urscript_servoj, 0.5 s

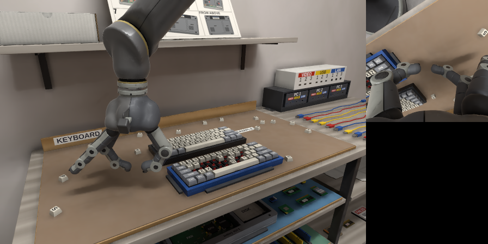R joints 19 32 31 106 -32 53 -32, 590 69 68, 2 6 -100, 79 61 5, 22, tips 0 -26 158, 30 125 157, 0 19 160, -30 125 157. Torso joints 685. Base. Camera 203 349 352, 61 -71 -35, -76 -65 -2
servoj([0.3290, 0.5602, 0.5371, 1.8492, -0.5533, 0.9276, -0.5559])
rq_move(218)
set_thumb([0.000, -0.026, 0.158])
set_index([0.030, 0.125, 0.157])
set_middle([0.000, 0.019, 0.160])
set_ring([-0.030, 0.125, 0.157])
set_torso([0.685])
set_base([0.000, 0.000, 0.0000])

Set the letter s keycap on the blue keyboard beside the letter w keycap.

servoj([-0.0468, 0.7679, 0.4033, 1.5009, -0.6305, 1.1000, 0.0053])
rq_move(224)
set_thumb([0.000, -0.023, 0.157])
set_index([0.030, 0.124, 0.157])
set_middle([0.000, 0.018, 0.159])
set_ring([-0.030, 0.123, 0.159])
set_base([0.000, 0.000, 0.0005])
